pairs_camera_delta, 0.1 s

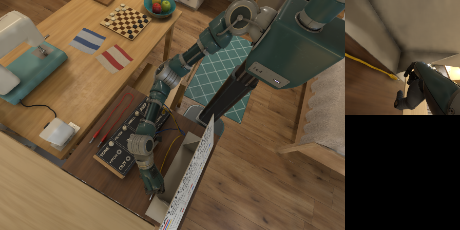R -98 300 681, -38 70 60, 76 61 -23, 26, tips 17 18 107, 16 75 107, 7 43 74, -10 40 66, -21 39 59. Base. Camera 796, 13 -37 -92

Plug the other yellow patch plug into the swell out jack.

position x=+11 y=+14 z=+7 rotation rx=-0.7 ry=-7.0 rz=-2.7 grip=+1 thumb thumb_x=+0 thumb_y=+0 thumb_z=+0 index index_x=+0 index_y=+0 index_z=+0 middle middle_x=+0 middle_y=+0 middle_z=+0 ring ring_x=+0 ring_y=+0 ring_z=-1 little little_x=+0 little_y=+0 little_z=+0 | base forward=+0 left=+0 turn_left=+0.0
